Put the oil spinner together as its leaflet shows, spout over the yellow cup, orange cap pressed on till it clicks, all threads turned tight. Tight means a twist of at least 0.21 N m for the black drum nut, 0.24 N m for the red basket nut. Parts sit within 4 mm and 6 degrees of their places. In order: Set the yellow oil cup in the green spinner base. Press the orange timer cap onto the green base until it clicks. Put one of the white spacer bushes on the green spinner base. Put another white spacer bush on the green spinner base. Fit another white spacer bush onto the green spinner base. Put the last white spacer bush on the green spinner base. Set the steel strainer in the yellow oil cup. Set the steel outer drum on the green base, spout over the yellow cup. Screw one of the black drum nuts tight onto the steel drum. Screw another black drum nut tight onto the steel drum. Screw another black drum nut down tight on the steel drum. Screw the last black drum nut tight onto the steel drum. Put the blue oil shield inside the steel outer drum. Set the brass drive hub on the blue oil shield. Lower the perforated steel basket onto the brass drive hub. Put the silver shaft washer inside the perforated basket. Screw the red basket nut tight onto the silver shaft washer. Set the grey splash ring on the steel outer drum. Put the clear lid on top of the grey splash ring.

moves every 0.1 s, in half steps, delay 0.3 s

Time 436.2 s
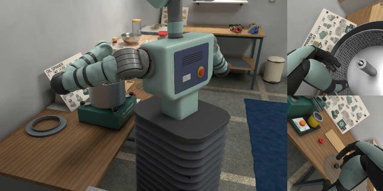C526 R540632640505600509404502527031t513510593i513571595m505537562e612621594 L434622565498600502557503418029t513482604i520440605m505440605e412599482

R502530565512534488500t501506499i501494499m500500498e461516515 L426522429498534501500e519498403
R479540557510532487500t500501500i500499500m499500500e444522522 L431542436497532499500e525512422
R462546549510532487500t500504500i500496500m500500499e435524521 L441562443497532499500
R458554540510534487500t500498501i500502501m500500501 L456580458498532501500
R461562532510534487500 L470588471498530501500
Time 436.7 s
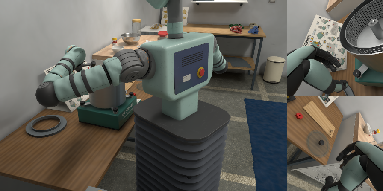C526 R545633657518597515418507557023t513515590i513564591m505537562e608620598 L413623545500600502528502404029t513482604i520440605m505440605e412596450

R467568525507532486500m500500501 L486576482498524501500
R474572520507532486500 L497556493501514502500
R480576515507532486500 L501530497501506502500
R485576511504532485500
R488578507503532486500
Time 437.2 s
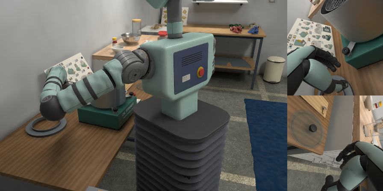C526 R536649668535593512442511580023t514515591i514564592m505537562e591626602 L402644535501600500500500400029t513482604i520440605m505440605e419604442

R491578504503532486500
R494564501502526488500
R497548497501518491500
R498526496500510496500
hold
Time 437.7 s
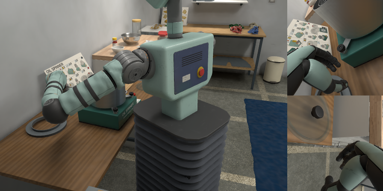C526 R532670672549587501472515595024t514514591i514565592m505537562e575631602 L402648535500600501498501400029t513482604i520440605m505440605e420606442

hold
hold
hold
hold
R500498500 L503498501
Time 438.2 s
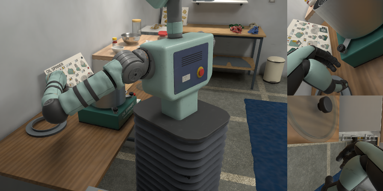C526 R532677672553585497481515597024t514514591i514565592m505537562e569631601 L402648535500600501498501400029t513482604i520440605m505440605e420606442

hold
R501498497
R501498497
L502496499
hold
B502494507
B505484520
B508473535
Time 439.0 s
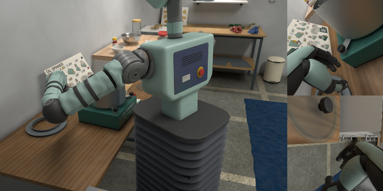C526 R532677672553585497481515597024t514514591i514565592m505537562e569631601 L402648535500600501498501400029t513482604i520440605m505440605e420606442

B511463547
B514455557
B516449565
B518445570
B519445571
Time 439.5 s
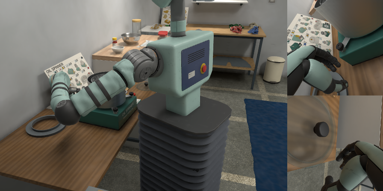C526 R518677682553585503469515594024t514514591i514565592m505537562e565631615 L405648531500600501510501400029t513482604i520440605m505440605e432607441

B518446570
B516450564
B514456556
B511464546
B508473534
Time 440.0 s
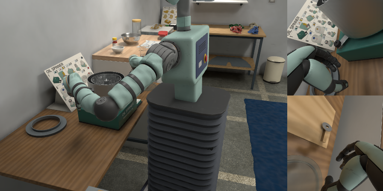C526 R484677701550585517446516582024t514514591i514565592m505537562e547631647 L415648526500600501536500407029t513482604i520440605m505440605e464607445

B505484520
hold
hold
hold
hold
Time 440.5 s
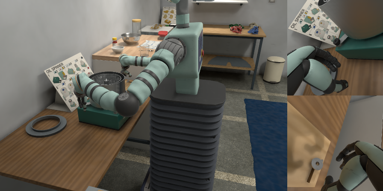C526 R465678707547585523435516574024t514514591i514565592m505537562e533632664 L420648524500600500548500412029t513482604i520440605m505440605e482606451

hold
hold
hold
hold
hold
